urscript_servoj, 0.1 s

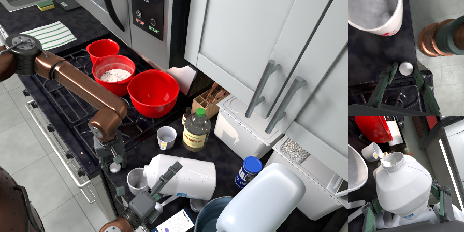R joints 0 29 -37 111 -62 -33 1, 579 -160 155, 99 15 -3, 4 -10 99, 108. L joints 72 39 -84 93 -101 74 135, 470 61 26, 0 0 -100, -91 42 0, 55. Torso joints 545. Camera 293 -419 930, 45 45 -77, 76 -65 6
servoj([0.0025, 0.5133, -0.6457, 1.9310, -1.0869, -0.5759, 0.0164]) # right
rq_move(55) # right
servoj([1.2565, 0.6842, -1.4650, 1.6270, -1.7689, 1.2869, 2.3514]) # left
rq_move(154) # left
set_torso([0.545])

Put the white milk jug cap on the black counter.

servoj([-0.0088, 0.5022, -0.6264, 1.8992, -1.2105, -0.5416, 0.0676]) # right
rq_move(67) # right
servoj([1.2746, 0.6984, -1.4531, 1.6493, -1.7521, 1.3058, 2.3586]) # left
